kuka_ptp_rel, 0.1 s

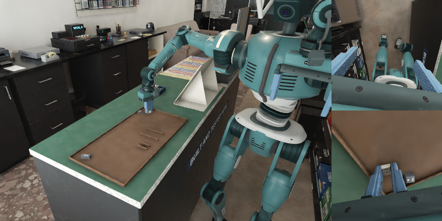R joints 74 111 -108 110 -96 57 -87, 211 -544 868, 0 0 -100, 100 -4 0, 17. L joints 127 45 -93 120 125 -97 77, 320 148 1202, 0 0 -100, 0 -100 0, 110. Torso joints 445. Base. Camera 911 250 1440, -64 -61 -48, -70 72 2

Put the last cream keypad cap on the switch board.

R: PTP_REL {A1 0.00, A2 0.07, A3 0.07, A4 0.07, A5 0.00, A6 0.07, A7 0.00}
R: GRIP(7.7)
